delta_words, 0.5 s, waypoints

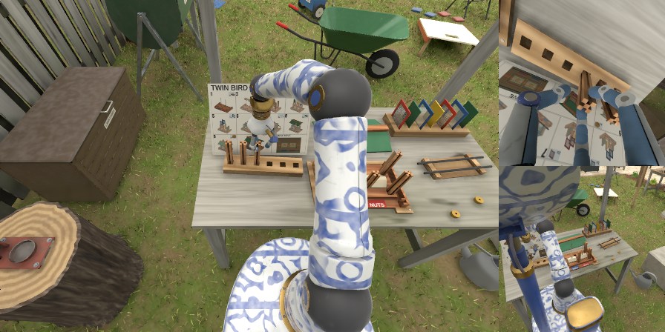R 39 646 569, 0 100 0, -100 0 6, 30, tips 0 -28 147, 18 10 147, -18 10 147. Base. Head 0 54. Camera 1593, 0 81 59, 100 0 0

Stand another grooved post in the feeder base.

R close 18t500499500i490496497m510495497 B500500500 E500500
